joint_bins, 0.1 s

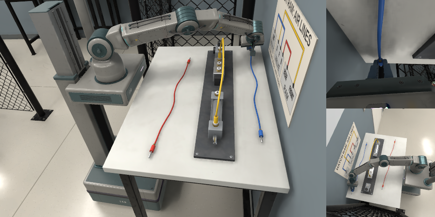R joints -10 76 28 42 16 51 90, 731 388 885, 3 67 -74, -99 -6 -9, 13. Torso joints 548. Base. Camera 586 -910 1542, -23 73 -64, 97 21 -11

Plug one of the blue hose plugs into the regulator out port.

128 121 127 135 124 123 122 0 128 128 128 128
